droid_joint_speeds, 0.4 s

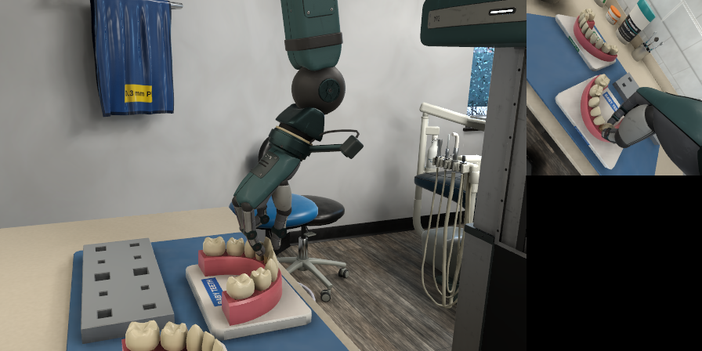R joints 0 65 124 -37 -13, 443 7 982, -14 -13 -98, 97 17 -16, 2, tips 17 34 124, 17 58 126, 6 45 63. Torso joints 971. Base. Camera 660 630 1248, -31 -92 -24, -95 32 1

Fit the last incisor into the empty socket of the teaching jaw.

[0.00, 0.03, -0.02, -0.01, 0.00, 1.00, 0.000, 0.000, 0.000, 0.000, 0.000, 0.000, 0.000, 0.000, 0.000, 0.000, 0.000, 0.000, 0.000]
